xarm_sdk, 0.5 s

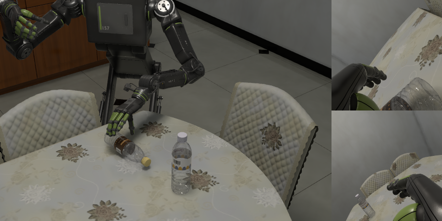R 524 -171 429, 3 94 -35, 99 1 12, 96, tips 15 -12 123, 21 106 124, 4 106 125, -13 107 122, -28 104 102. L 648 143 74, 48 -5 -88, -71 57 -42, 96, tips 15 12 123, 22 -105 124, 4 -107 126, -13 -107 121, -28 -103 103. Camera 2057 517 1079, -84 -12 -53, -15 99 1
right.set_servo_cartesian([523.8, -171.3, 429.3, 160.6, -68.1, 108.7])
right.set_gripper_position(850)
right.move_thumb(14.9, -12.0, 123.1)
right.move_index(21.1, 105.6, 124.2)
right.move_middle(3.9, 106.3, 125.3)
right.move_ring(-12.5, 106.7, 121.6)
right.move_little(-28.1, 104.3, 102.2)
left.set_servo_cartesian([647.9, 143.5, 73.5, -154.5, 13.9, -122.2])
left.set_gripper_position(850)
left.move_thumb(15.2, 12.4, 122.8)
left.move_index(21.5, -105.0, 124.0)
left.move_middle(3.7, -106.7, 125.5)
left.move_ring(-12.8, -106.6, 121.4)
left.move_little(-27.7, -102.7, 103.2)

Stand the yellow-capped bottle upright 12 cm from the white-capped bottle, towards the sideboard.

right.set_servo_cartesian([524.1, -170.6, 429.2, 160.5, -68.1, 108.7])
left.set_servo_cartesian([676.0, 189.8, 100.0, -155.5, -3.0, -130.0])
left.move_thumb(15.5, 12.2, 123.5)
left.move_index(21.5, -105.9, 123.6)
left.move_middle(3.7, -107.0, 125.5)
left.move_ring(-12.7, -107.4, 122.0)
left.move_little(-28.0, -104.9, 102.5)
